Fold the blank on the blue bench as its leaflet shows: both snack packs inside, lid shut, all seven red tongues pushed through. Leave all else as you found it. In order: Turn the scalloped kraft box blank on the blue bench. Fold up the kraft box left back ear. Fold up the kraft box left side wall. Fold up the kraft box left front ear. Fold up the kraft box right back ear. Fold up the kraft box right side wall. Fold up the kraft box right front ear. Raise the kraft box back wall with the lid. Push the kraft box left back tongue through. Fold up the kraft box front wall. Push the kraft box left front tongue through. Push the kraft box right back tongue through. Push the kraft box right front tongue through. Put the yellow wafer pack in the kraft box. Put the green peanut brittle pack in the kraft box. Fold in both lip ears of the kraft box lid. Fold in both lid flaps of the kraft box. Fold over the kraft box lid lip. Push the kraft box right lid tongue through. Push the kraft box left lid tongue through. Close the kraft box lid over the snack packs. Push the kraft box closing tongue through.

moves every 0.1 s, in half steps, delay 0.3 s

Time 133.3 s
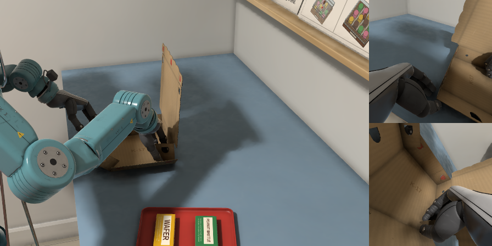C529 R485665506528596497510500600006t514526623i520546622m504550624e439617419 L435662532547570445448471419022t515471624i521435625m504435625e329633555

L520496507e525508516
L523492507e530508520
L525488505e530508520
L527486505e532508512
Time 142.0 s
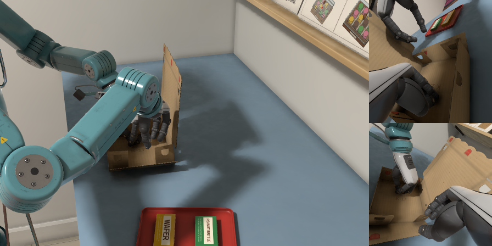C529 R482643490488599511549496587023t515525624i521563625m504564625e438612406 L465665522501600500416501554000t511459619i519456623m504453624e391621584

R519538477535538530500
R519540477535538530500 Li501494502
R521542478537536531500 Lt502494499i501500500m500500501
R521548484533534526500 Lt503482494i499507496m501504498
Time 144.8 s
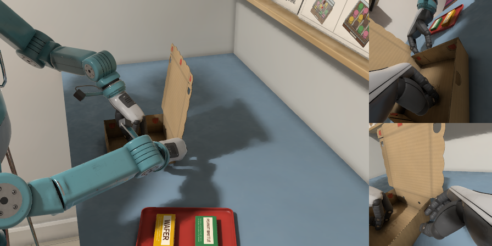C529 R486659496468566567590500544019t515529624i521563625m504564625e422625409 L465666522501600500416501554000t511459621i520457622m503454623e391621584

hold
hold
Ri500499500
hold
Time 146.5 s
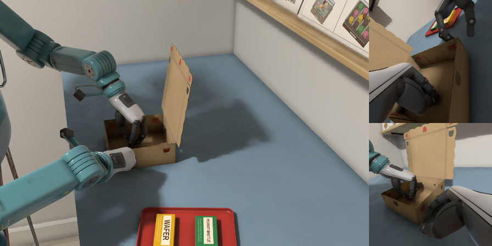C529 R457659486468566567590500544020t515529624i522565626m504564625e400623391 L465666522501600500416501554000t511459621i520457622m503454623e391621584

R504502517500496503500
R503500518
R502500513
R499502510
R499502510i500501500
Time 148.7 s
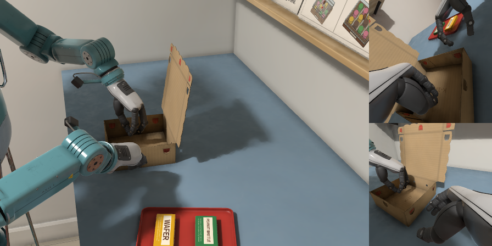C529 R463654480474579556592504539047t515516625i521578626m504578625e404621390 L465654523501600500416500554005t514464623i521446624m503441625e393618587

R538470493445526485500 L485428561491488495500
R537472490449524486500 L489444559481476489500
R535488459467516493500 L492460556473466482500
R532504425486508498500 L496466554467458477500
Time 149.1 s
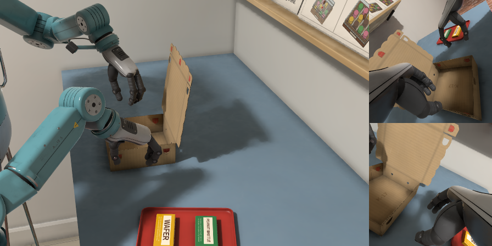C529 R472648477492597524598504518056t515512624i521582626m504583625e415625402 L461635534501600500416501554027t515474624i521432625m504432625e393610597

R530512405497504500500 L496470551464454475500
R530512402500504500500 L494470553464452475500
R532512404 L496472554464452475500
R533512405498504499500 L497474550468456473500
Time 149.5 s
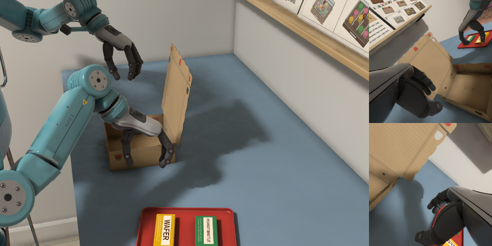C529 R480645467500600500600500504056t515511624i521582626m504583625e423623406 L460625546515597483407520531027t515474624i521432625m504432625e378610606

R532514404498504499500 L501478533488476471500
R529512410500504500500 L508484512512496471500
R519506443 L515488497533512470500
R508502481500502500500 L516490490544522469500
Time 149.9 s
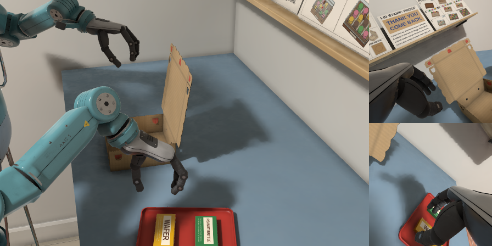C529 R487648447500600500600500502056t515511624i521582626m504583625e418617391 L460618557542585469409541491027t515474624i521432625m504432625e360614606

L518490489550526469500
L518490489550526469500
L518490489550526469500
L516490487548528468500
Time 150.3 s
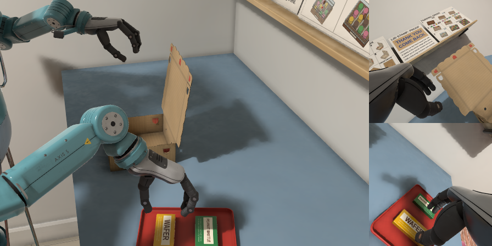C529 R492649434500600500600500500056t515511624i521582626m504583625e415612384 L463614558558579482420560506027t515474624i521432625m504432625e357615606

L516492487547528469500
L516492490549526470500
L518492491549526470500
L516492490549526470500
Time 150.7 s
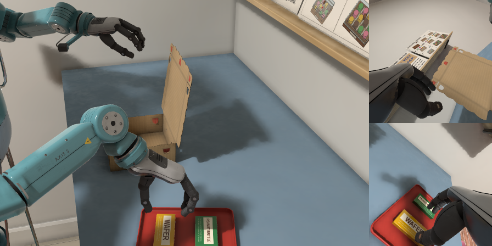C529 R492649435500600500600500500056t515511624i521582626m504583625e415612384 L467612556573568496441567545027t515474624i521432625m504432625e360610610

L518492491550526469500
L518492491550528469500
L518492491549528470500
L518492494549526470500
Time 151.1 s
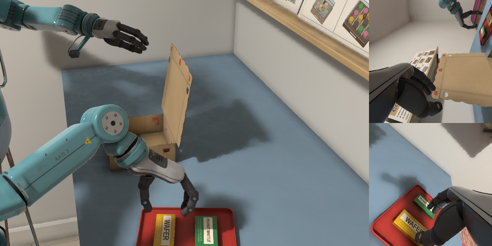C529 R492649435500600500600500500056t515511624i521582626m504583625e415612384 L471609554587550503466555577027t515474624i521432625m504432625e364602615

L518492494547526469500
L518492494545526472500
L511496496530516483500
hold
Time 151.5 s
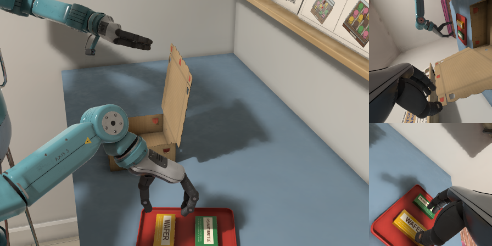C529 R492649435500600500600500500056t515511624i521582626m504583625e415612384 L476607552596528499493526596027t515474624i521432625m504432625e371592619

hold
hold
hold
hold
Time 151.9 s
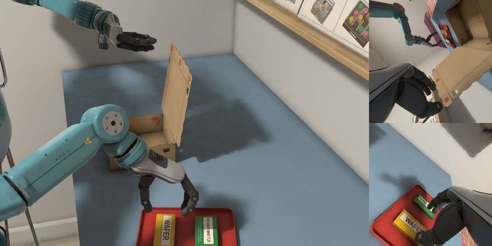C529 R492649435500600500600500500056t515511624i521582626m504583625e415612384 L478605551598516493507504600027t515474624i521432625m504432625e376585620

R498500499 L500498497
hold
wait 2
R496538502500504500500
R492574504500508500500
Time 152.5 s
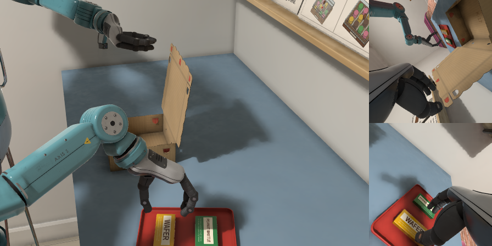C529 R491649435500600500600500500056t515511624i521582626m504583625e415612384 L478605551598517493507505600027t515474624i521432625m504432625e376584620

R492574504
R496550502
R500524500
hold
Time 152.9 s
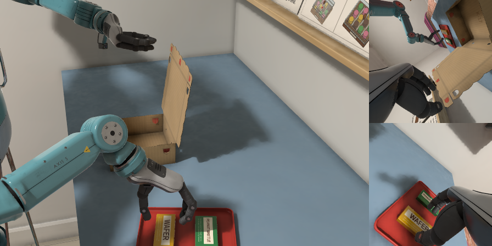C529 R491657435500600500600500497056t515511624i521582626m504583625e412615386 L478605551598517493507505600027t515474624i521432625m504432625e376584620

hold
hold
Rt500507500i500495500m500494500
Rt500512500i500489500m500489500
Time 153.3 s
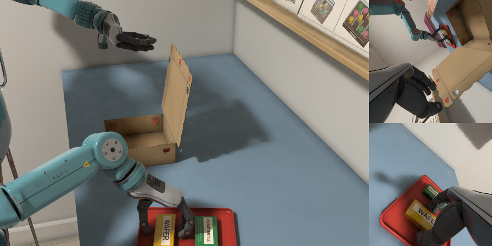C529 R490664435500600500600500496056t515511624i521582626m504583625e410617387 L478605551598517493507505600027t515474624i521432625m504432625e376584620

Rt500512500i500488500m500488500
Rt500503500i500498500m500499500
Rt500506498i500497499m500499499
Rt501512497i500495498m500498498
Rt501512498i500493499m500496499
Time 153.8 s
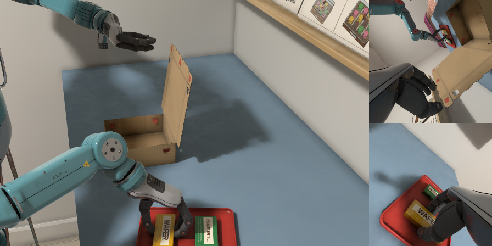C529 R490664435500600500600500496037t515521625i521573626m504573626e410617387 L478605551598517493507505600027t515474624i521432625m504432625e376584620

Rt501512498i500492499m500495499
hold
Ri500491498
hold
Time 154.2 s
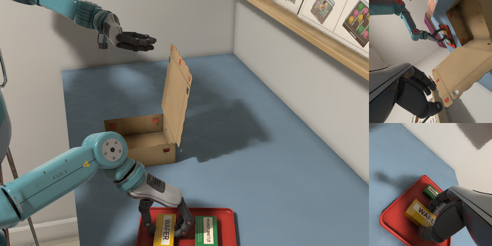C529 R490664435500600500600500496035t515523624i521573625m504574625e410617387 L478605551598517493507505600027t515474624i521432625m504432625e376584620

R500498500
R500480500
R499456502e512486489
R492434519e521486494
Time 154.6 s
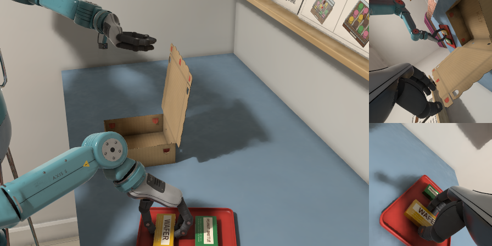C529 R490664435500600500600500496035t515523624i521572625m504573625e410617387 L478605551598517493507505600027t515474624i521432625m504432625e376584620

R484426541500498500500
R477442564500486500500
R474464580500472500500
R475480591500464500500
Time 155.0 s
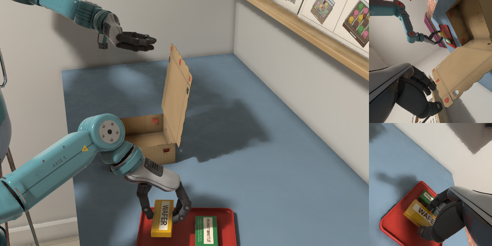C529 R489653438500600500600500496035t515523624i521572625m504573625e413615386 L478605550598517493507505600027t515474624i521432625m504432625e376584620

R474486596500460500500
R473488597500458500500
R473488597502456501500
R475492597502454501500
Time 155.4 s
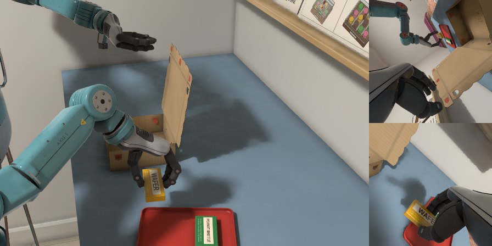C529 R483646455501600500599499517035t515523624i521572625m504573625e418617392 L478605551598517493506505600027t515474624i521432625m504432625e376584620

R481494597502450501500
R485496598500446500500
R487498599500442500500
R488500600502444501500
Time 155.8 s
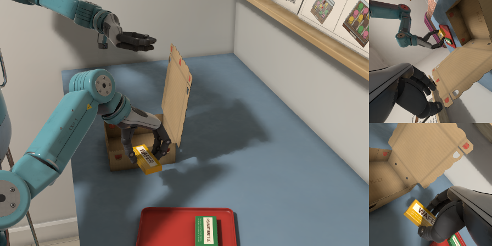C529 R477644476500600500588500548035t515523624i521572625m504573625e425620401 L478605551598517493506505600027t515474624i521432625m504432625e376584620

R490502599502450501500
R495506598503468500500
R500510599
R500512599
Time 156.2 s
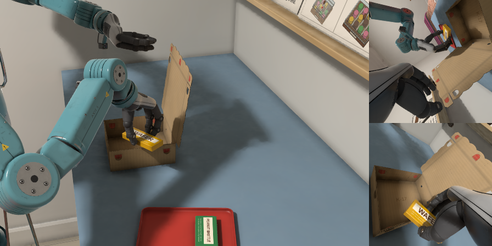C529 R474644497500600499561501579035t515523624i521572625m504573625e433619413 L478605551598517493506505600027t515474624i521432625m504432625e376584620

R499510594
R499506560
hold
hold
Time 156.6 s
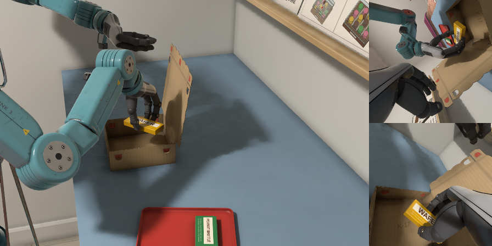C529 R474646518500600500553500585035t515523624i521572625m504573625e438620430 L478605551598517493506505600027t515474624i521432625m504432625e376584620

hold
hold
R500546500
R500586500
